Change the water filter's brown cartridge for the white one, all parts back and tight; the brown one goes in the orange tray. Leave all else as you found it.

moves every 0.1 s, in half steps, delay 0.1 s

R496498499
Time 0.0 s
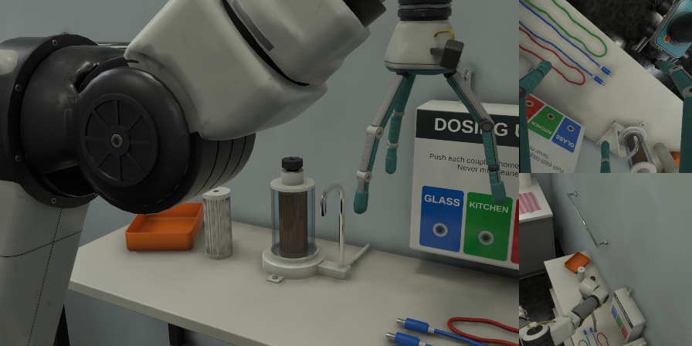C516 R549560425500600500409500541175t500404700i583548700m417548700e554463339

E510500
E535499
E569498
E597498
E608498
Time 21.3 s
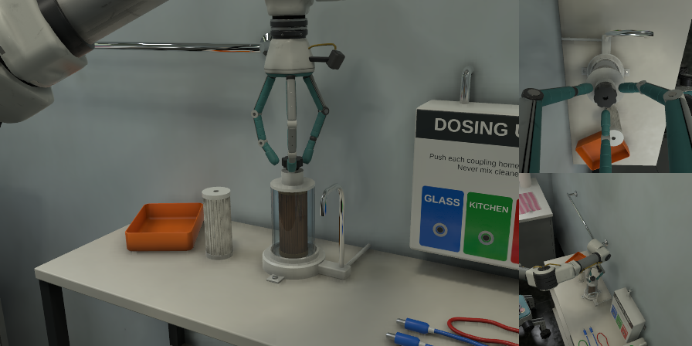C516 R514568490500600500408500460046t500471699i525515700m474515699e502480402

R497496497500652500500
R497496500500652500500e483472512
R497498500500652500500
R497498500500652500500
R499496499500644500500
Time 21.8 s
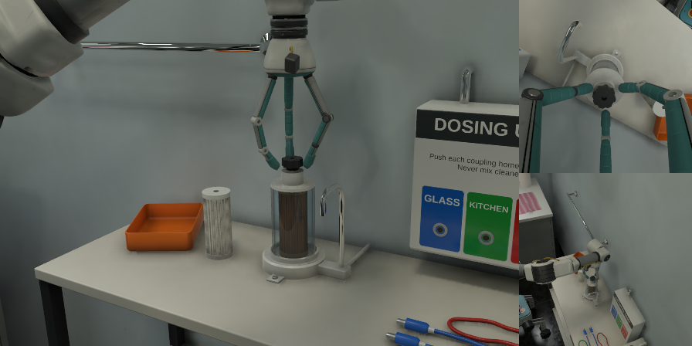C516 R514568490500600500420500559046t500471699i525515700m474515699e498473404

R497496497500604500500
R497496497500560500500
hold
hold
hold
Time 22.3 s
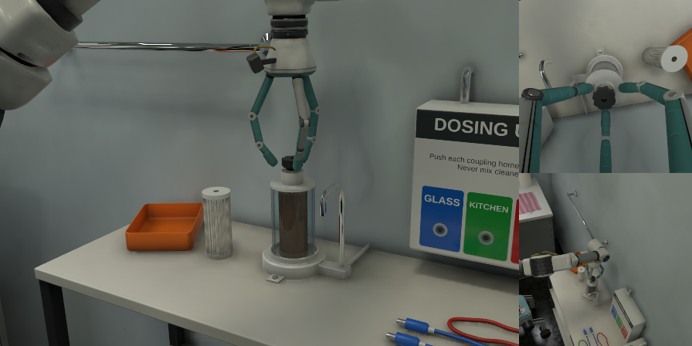C516 R514568490500600500473500596046t500471699i525515700m474515699e494467406

hold
R497498500t500502500i498498500m502499500
R497500500t500504500i496497500m503498500
Rt500504500i496497500m503498500
Rt500504500i495497500m503498500
Rt500504500i495497500m503498500
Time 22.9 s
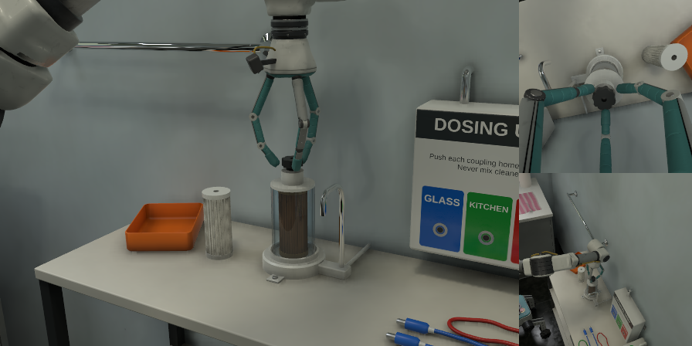C516 R514568490500600500474500597039t500474699i522513700m477514699e494468407

R496498499501492499500t500499500i495497500m503498500e508512497
R497496500501454499500i495497500m503498501e517524494
R497496500500410500500i499500500m503498501
R499496499499374499500m504498500
R497498497499358499500i498498499m502499499
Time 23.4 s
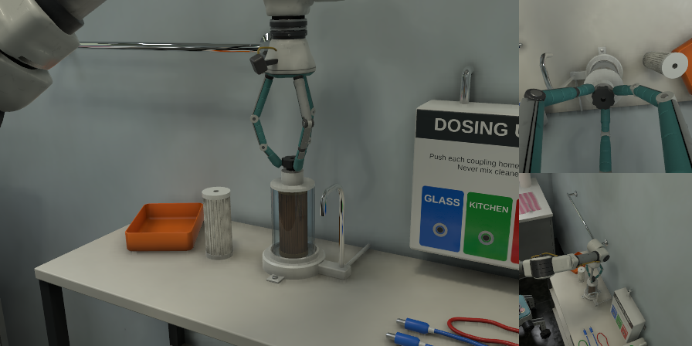C516 R514568490500600500462500593033t500474699i517510700m480511700e496470406

R497496497500352500500t500508498i488492496m511494496
R497496497500350500500t500515496i479486492m519490493e528544488
R499496499500348500500t500516495i479486491m520490492
R499496499500348500500t500514496
R497496500500348500500t500516496i476483490m522489492
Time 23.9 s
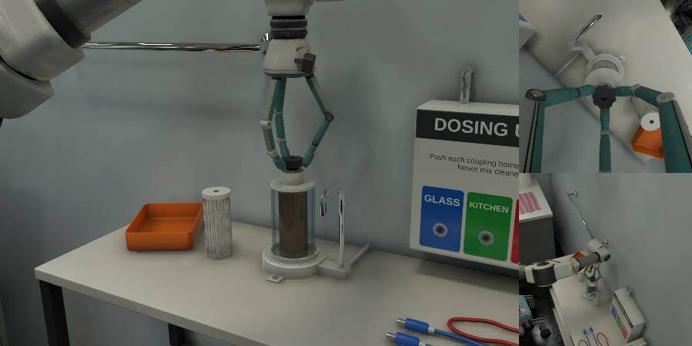C516 R514568490500600500401500511029t500476699i516512700m483509699e500477403

R499494501500348500500t500517495i474482488m525487490e518536495
R499494501500348500500t500520494i471480487m527485489
R499494501501348499500
R497494503501348499500t500519494
R497494503501348499500m528485488
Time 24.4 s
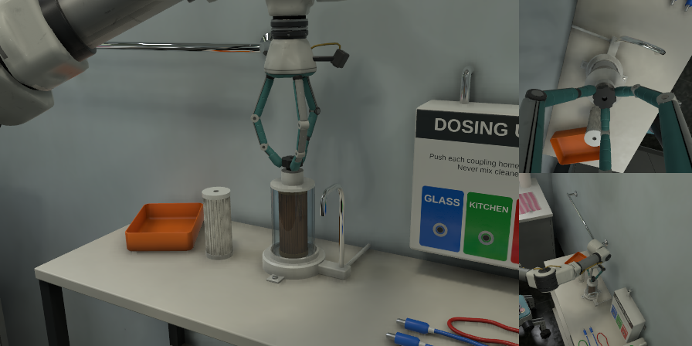C516 R514568490500600499440499420029t500477698i516512700m483510699e504482402

R496494504500348500500e513528498
R496494504500348500500
R494494503501348501500
R494494503501348501500m527486489
R493492504501348501500
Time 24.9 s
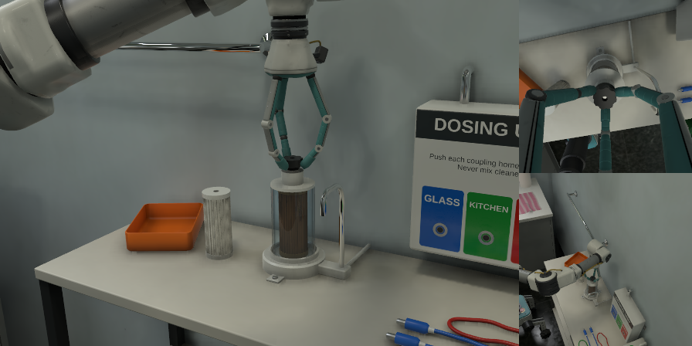C516 R514568489501600499539499408029t500478698i516513700m483510699e506487401

R493492504500348500500e508522500
R492492503500348500500e508522500
R492492503500348500500e508522500
R492492503500348503500e508522500
R492492500500348503500t500517495i472478486m529486488e507520498
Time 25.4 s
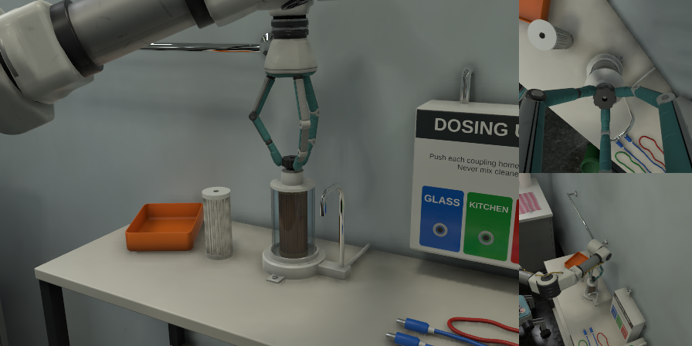C516 R515568490501600500599499486029t500478698i515513700m482510699e507490401

R492492500499348501500e507520498
R492492500500354500500
R492492500500394500500
R492492500500438500500
hold
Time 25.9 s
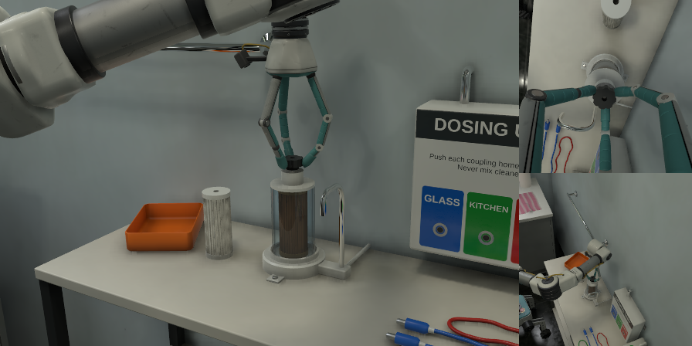C516 R514568490501600500566500575029t500477698i516512700m483510699e508493401

hold
Rm530487487
hold
Rt500514496i478484490m523490491
R491494497t500505499i492495498m508496498
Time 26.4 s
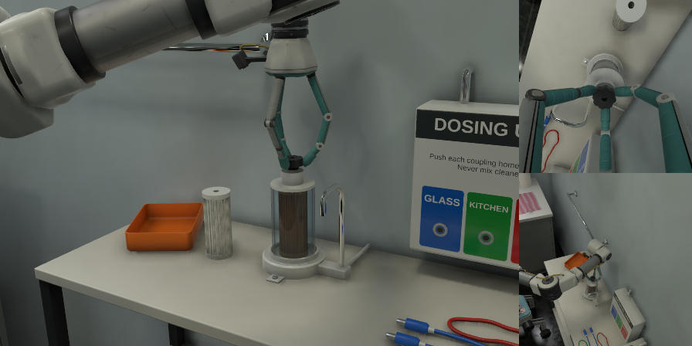C516 R514568490501600500557500582029t500477698i516512700m483510699e508493401

Rt500499500i501500500m499500500
Rt500499500i501500500m499500500
R493496499500508500500t500498500i502500500m499500500
R494498500500546500500t500497500i502500500m499500500
R496498499500592500500t500495500i506502499m496502499
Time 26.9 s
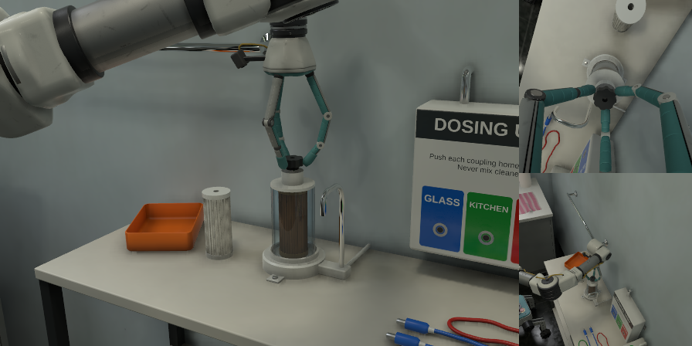C516 R514568490501600500559500581034t500475698i518513700m479512700e508493401

R497496500500626500500i507503499m495503499
R497496500500644500500t500498501i506502500e497492500
R497498500501648501500i503500500m498501500
R499498499501650499500
R497498497501652499500e499496499
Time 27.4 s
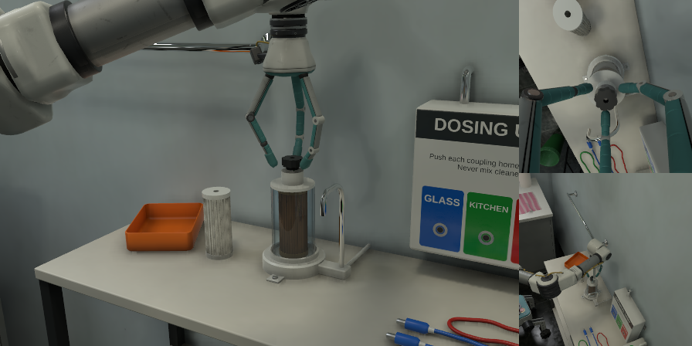C516 R514568490500600500598500518046t500471699i525515700m474515699e507491401

R496496499501652499500
R496498499500652500500
R499496499500652500500
R499496499500652500500
R496496499501652499500e494486500
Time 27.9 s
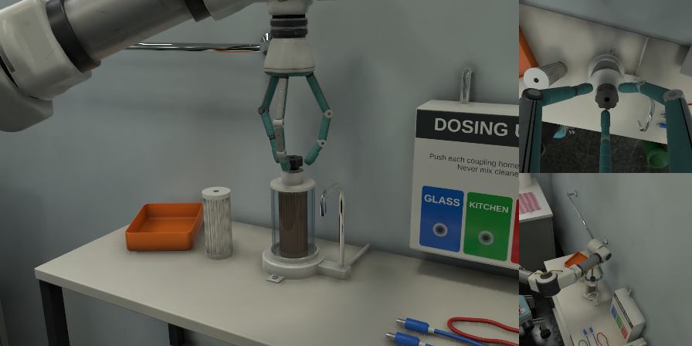C516 R514568490500600500557500418046t500471699i525515699m474515699e506488401

R496496499501652499500
R496498499501652499500
R499498499500652500500
R497496500500650500500e492484506
R499496499500650500500
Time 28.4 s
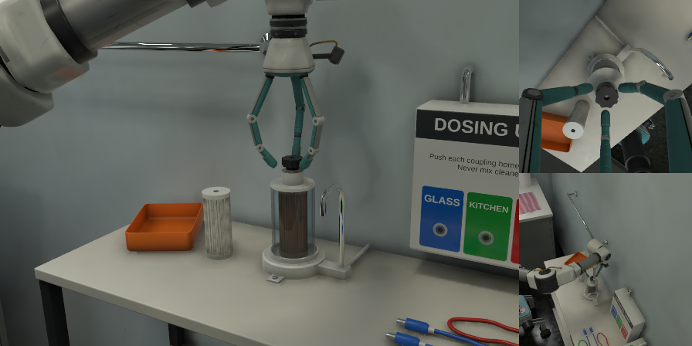C516 R514568490500600500458500409046t500471699i525515699m474515699e504484402

R497496500500652500500
R499496499501652499500
R496496499500652500500e489478506
R496496499501652499500
R496498499500652500500
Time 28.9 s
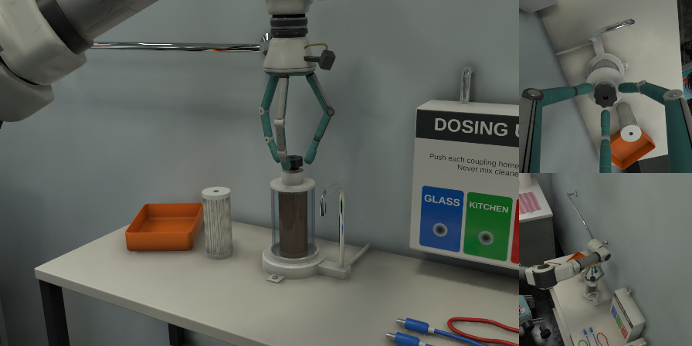C516 R514568490500600500400500490046t500471699i525515699m474515699e501478403

R499498499500652500500
R497498497500652500500e482472513
R497498497500652500500
R496496499500644500500
R497496500500604500500
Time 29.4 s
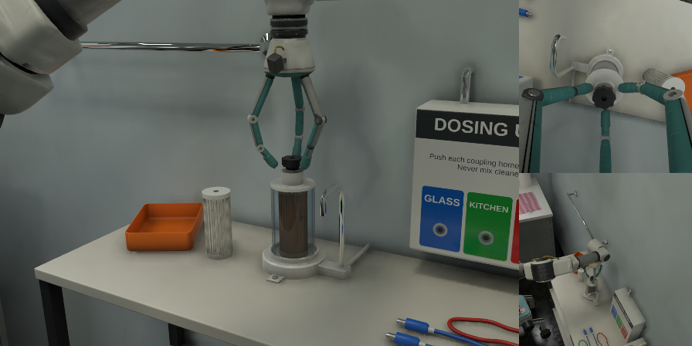C516 R514568490500600500441500581046t500471699i525515699m474515699e497472405

R497496500500560500500
hold
hold
hold
hold
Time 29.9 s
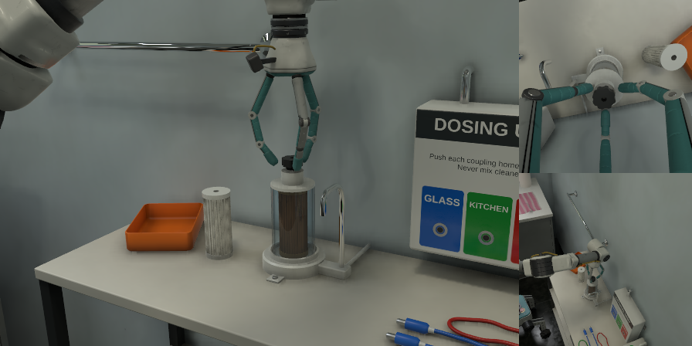C516 R514568490500600500474500597046t500471699i525515699m474515699e495468406

Rt500503500i498498500m502499500
R497500497t500505500i496497500m504498500
hold
Rt500505500i496498500m504498500
Rt500505500i496498500m504498500
R497496500501492499500t500499500i496498500m504498500
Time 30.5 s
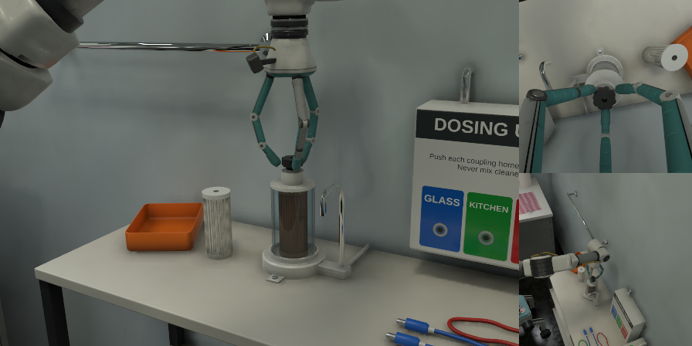C516 R514568490500600500474500597035t500476700i520512699m479512699e495468406

R496496501501454499500t500499500i496498500m504498500
R496496501500410500500t500502500i499500500m501499500e524534490
R497498500500374500500t500512497i490494497m509495497
R499498499500358500500t500521493i481488492m520489492
R499496499500352500500t500526491i474483489m527485489
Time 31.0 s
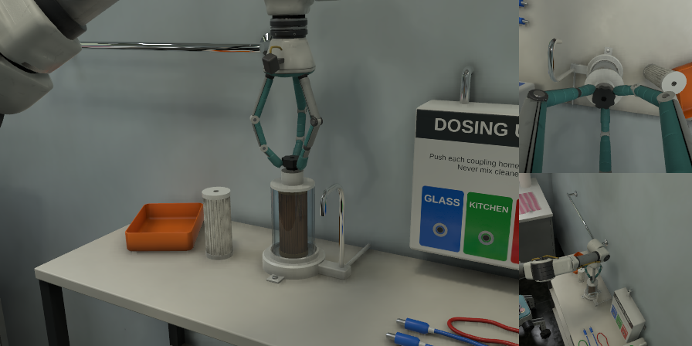C516 R514568490500600500432500574031t500477700i517510699m481511699e497471405

R497496500500350500500t500524492i475483488
R496494501500348500500e524542492
R496494501500348500500t500522493m525484490
R496494501501348499500m524484490
R496494501501348499500
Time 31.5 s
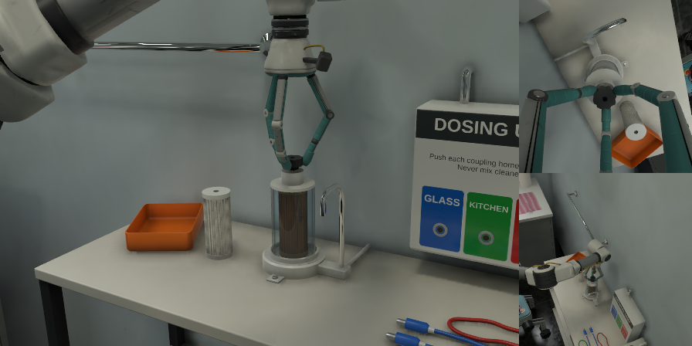C516 R514568490500600500402500480029t500478699i517510699m483511699e501479403

R496494501501348499500
R496494501500348500500
R494494503500348500500e516532498
R494494503500348500500i474483488m523483490
R494494503500348500500
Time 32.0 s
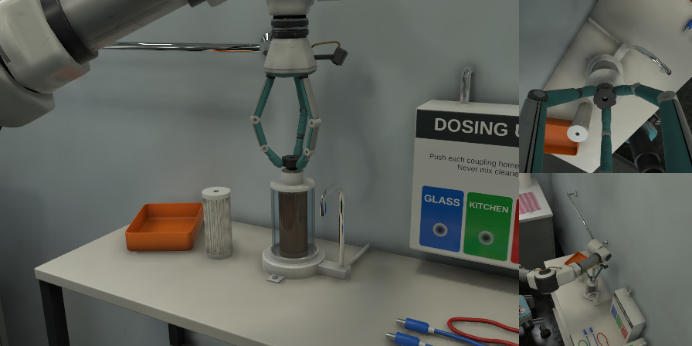C516 R514568490500600500468500405029t500479699i518510699m483512699e504483402

R493494502500348500500
R493494502500348500500
R493494502500348500500i474481488m523481490e511526497
R493492502501348501500
R493492502501348501500
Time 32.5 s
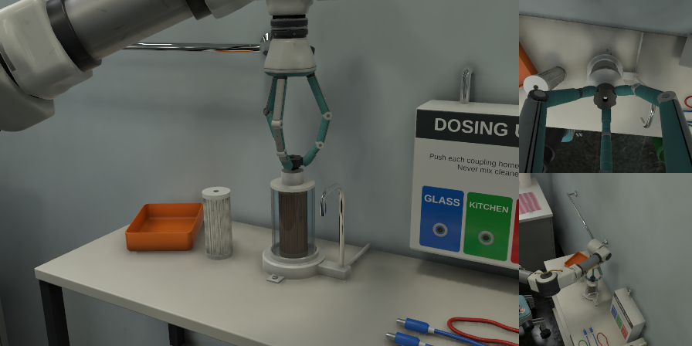C516 R514568490501600499565499424029t500479699i517511699m482512699e506487401

R493492502500348500500
R493492502500346500500e508522500
R492492500500346500500e508524500
R493492499499348501500m525482489
R493492499499348501500
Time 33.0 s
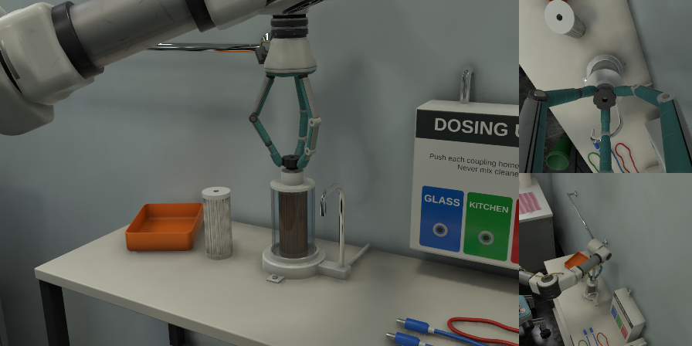C516 R514568490501600500598499518029t500479699i516511699m481511699e507491401

R493492499499356501500
R493492499500394500500
R494492500500438500500
Ri476480488
hold
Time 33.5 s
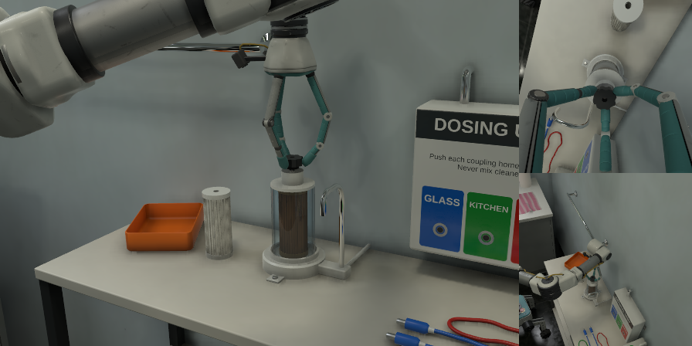C516 R514568490500600500560500580029t500479699i516511699m481511699e508493401

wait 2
R496494499t500516495i482485492m520487492
Rt500506499i494495498m507495498
Rt500499500i501500500m499500500
R496496499500508500500t500499500i501501500m499501500
R496496499500546500500t500499500i502501500m499501500e503508500
R499498499500590500500t500498500i502501500m499501500
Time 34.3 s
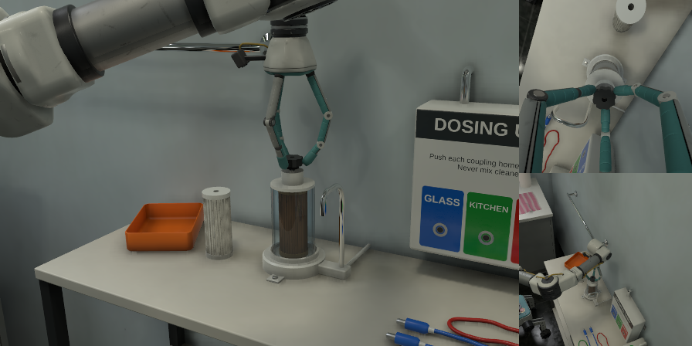C516 R514568490500600500558500582033t500476699i518511699m479512700e508493401

R499498499500626500500t500494500i506503500m496502500
R499498499500642500500i506503500m495502500
R496496499501650499500t500497500m497501500
R497498497501652499500e499496499
R497498497501652499500i501500500
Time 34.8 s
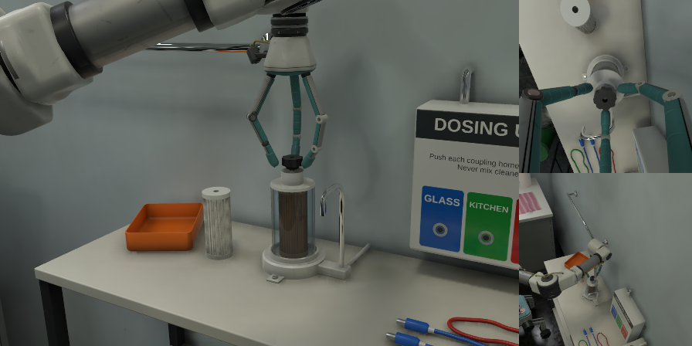C516 R514567490500600500598500518045t500471699i524515699m474515700e507491401

R499498499500652500500
R499498499500652500500
R497496500500652500500
R496496499501652499500e494486500
R496498499501652499500
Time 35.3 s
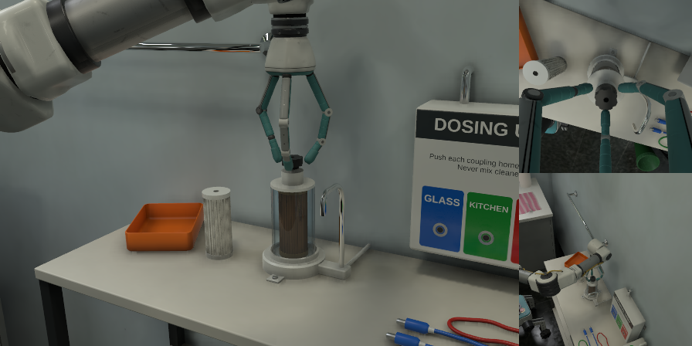C516 R514568490500600500565500424045t500471699i525515699m475515700e506488401

R496498499501650499500
R499498499500650500500e494488503
R499496499500652500500
R499496499500652500500
R499496499500652500500
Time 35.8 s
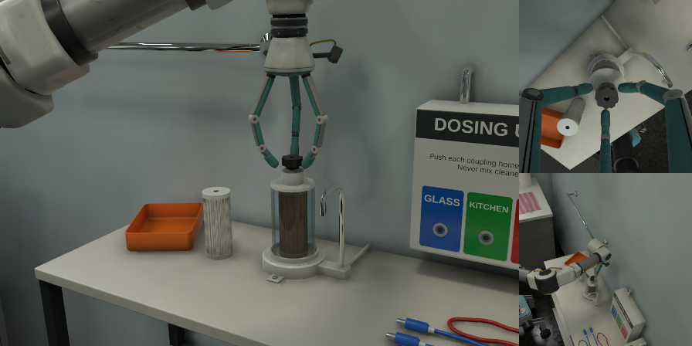C516 R514568490500600500468500405045t500471699i525515699m475515700e504484402

R496496499500652500500e490480504
R496496499501652499500
R496498499500652500500
R497496500500652500500e487478507
R497496500500652500500
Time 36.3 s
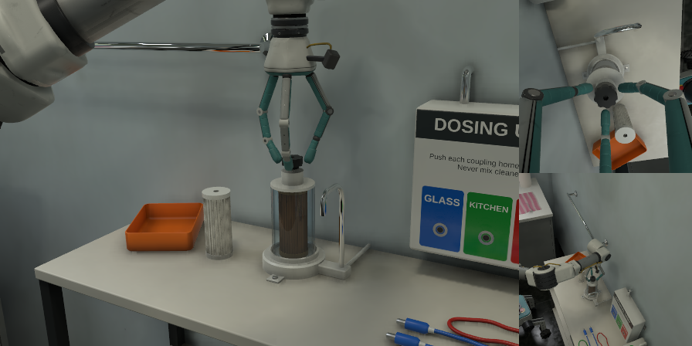C516 R514568490500600500402500480045t500471699i525515699m475515700e502479402

R499498499500652500500
R497496497500652500500
R497498497500652500500e482472513
R496496499500644500500
R497498500500604500500
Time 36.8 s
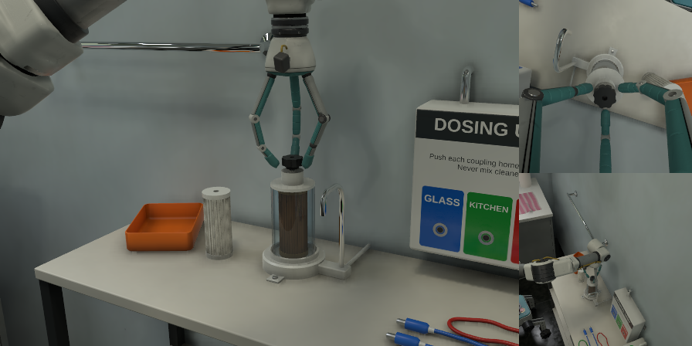C516 R514567490500600500433500575045t500471699i525515699m475515700e498472404

R497498497500560500500
hold
hold
R497496500
R497496500
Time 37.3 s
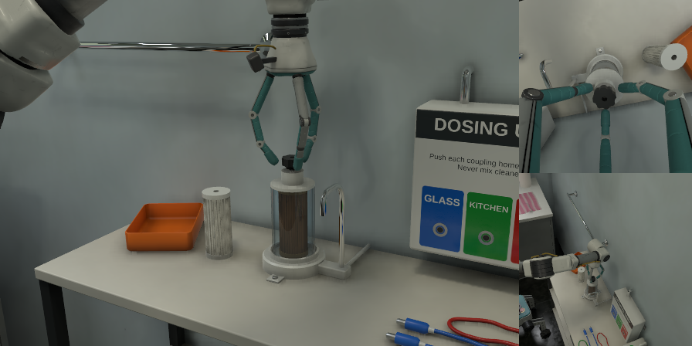C516 R514568490500600500474500596045t500471699i525515699m475515700e495469406

Rt500502500i498499500m503498500
Rt500505500i496498500m505497500
R496500499
Rt500505500i496498500m505497500
Rt500500501i496498500m505497500
Rt500499500i496497500m505497500
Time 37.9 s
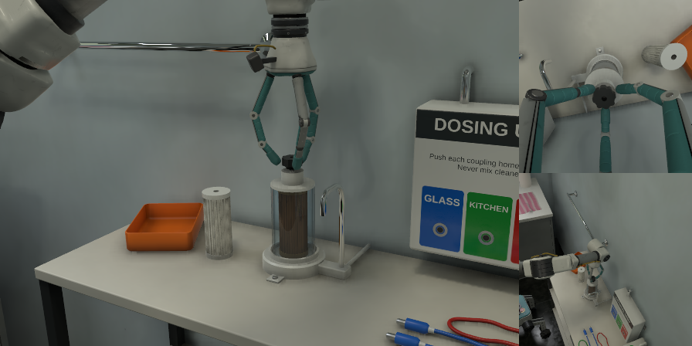C516 R514568490500600500474500596036t500475699i522513699m479512700e495469406

R497498500500492500500i496497500m501500499
R497496497500454500500i500499500m500500499
R497496497499410499500t500510498i491495497m512494496
R497496497500374500500t500517495i482490493m521489493e528542488
R499496499500358500500t500515496i483490494m520490494
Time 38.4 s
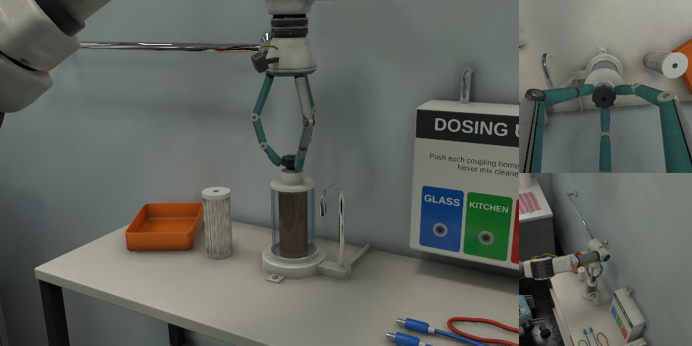C516 R514568490500600500455500590032t500475699i518511700m481510699e496470405

R497496500500352500500t500516495i481488492m521488492
R497496500500350500500
R497496500500348500500
R497496500500348500500i479487492m522488492e521538493
R497494500501348499500t500518494i476485490m525486490
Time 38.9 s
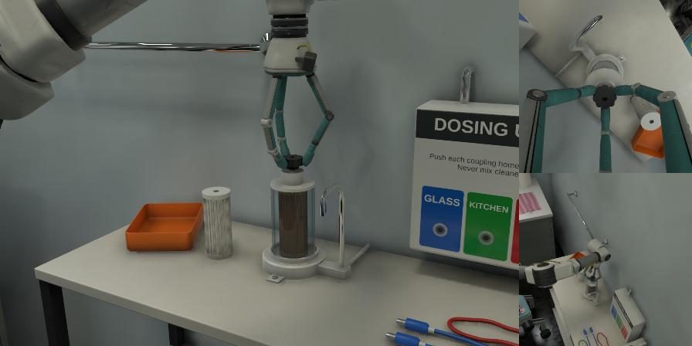C516 R514568490500600500401500511029t500477699i518511699m483510699e501477403

R497496500501348499500t500520494i473484489m527484489
R499494501500348500500t500521493i472483488m528483488
R497494503500348500500
R497494503500348500500e514530497
R496494501501348499500
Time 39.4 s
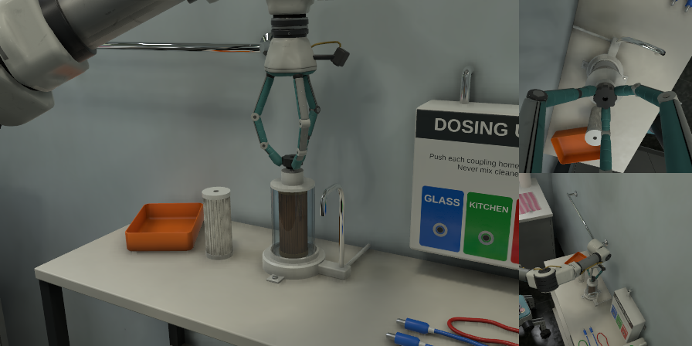C516 R514568490500600500432500426029t500478698i518511699m483511699e504483402

R496494501501348499500
R496494501500348500500
R496494501500348500500e511526500
R496494501500348500500
R496494501501348501500
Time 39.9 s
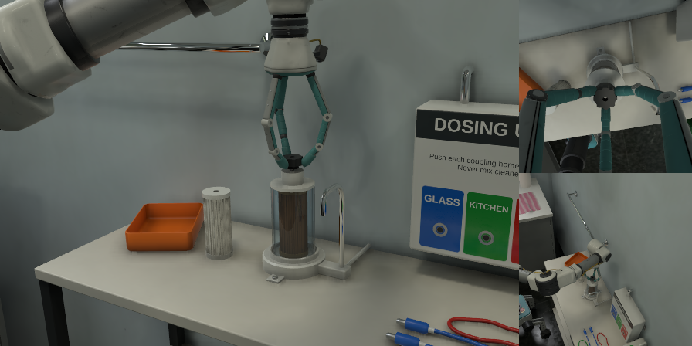C516 R514568490500600499539499408029t500479698i517512699m483511699e506487401

R496494501501348501500t500519494m530484487
R494492503500348500500
R494492503500348500500e508522500
R494492503500348500500
R494492503500348500500
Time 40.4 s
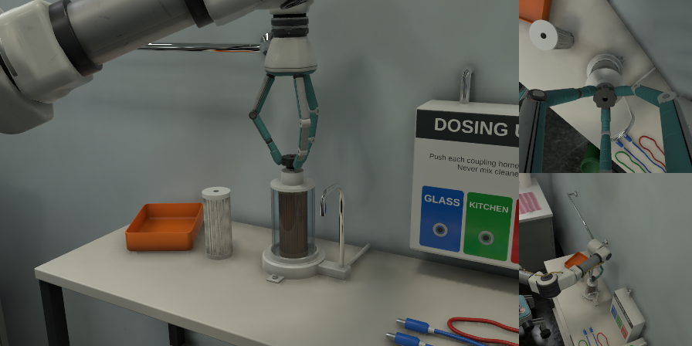C516 R514568490501600500599499487029t500479698i517511699m482511699e507490401

R493492502500348500500
R494494500500356500500
R494496500499394501500
R494496500499438501500
hold
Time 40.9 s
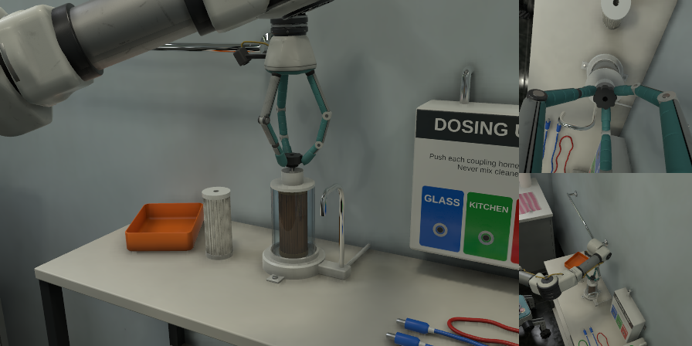C516 R514567490501600500566500575029t500478698i517511699m483511699e508492401

Rt500517495i475485489m527485488
Rt500520494i472483488m530483487
hold
R494494500
R494476500e501506499
R493458499
